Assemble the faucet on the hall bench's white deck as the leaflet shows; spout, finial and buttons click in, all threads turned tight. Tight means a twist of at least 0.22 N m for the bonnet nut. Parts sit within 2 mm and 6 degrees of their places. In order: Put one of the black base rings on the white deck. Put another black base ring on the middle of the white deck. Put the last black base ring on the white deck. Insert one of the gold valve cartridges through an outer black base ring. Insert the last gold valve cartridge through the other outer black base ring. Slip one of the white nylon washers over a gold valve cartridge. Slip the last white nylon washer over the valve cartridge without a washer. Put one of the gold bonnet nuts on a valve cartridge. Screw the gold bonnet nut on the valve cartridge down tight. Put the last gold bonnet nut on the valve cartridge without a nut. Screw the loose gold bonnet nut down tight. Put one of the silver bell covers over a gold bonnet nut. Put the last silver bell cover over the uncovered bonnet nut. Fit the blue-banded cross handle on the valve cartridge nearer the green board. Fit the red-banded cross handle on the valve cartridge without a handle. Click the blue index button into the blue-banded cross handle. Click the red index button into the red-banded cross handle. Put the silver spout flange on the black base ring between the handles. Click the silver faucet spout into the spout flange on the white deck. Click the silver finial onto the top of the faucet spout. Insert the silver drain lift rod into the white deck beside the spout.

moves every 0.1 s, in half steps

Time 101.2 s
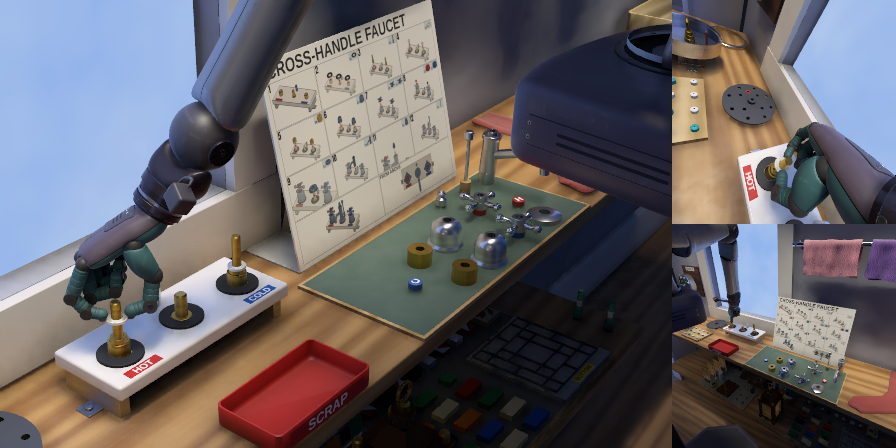C528 R440661492504599486401502487008t518530606i518563608m507544567r490542560l479540555e507534515

R502514500
R502514500
R502514500
R502514500
R502516500
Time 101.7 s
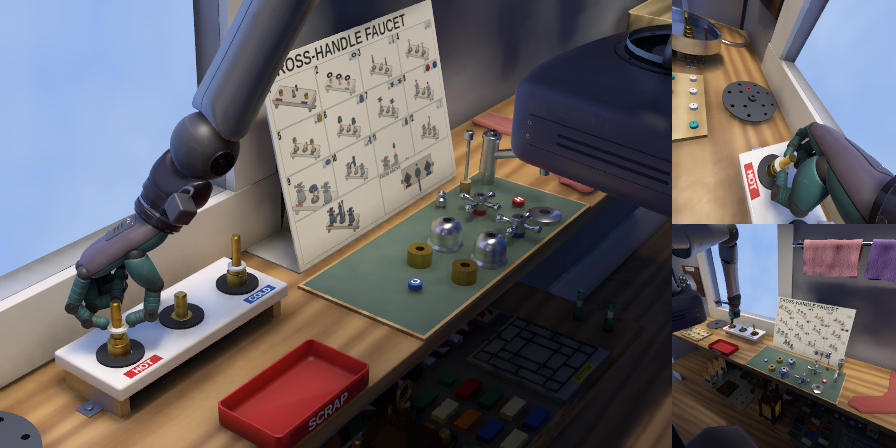C528 R440664492504599486401502487008t518530606i518563608m507544567r490542560l479540555e506536515

R502514500
R502512498
R502510498
hold
hold
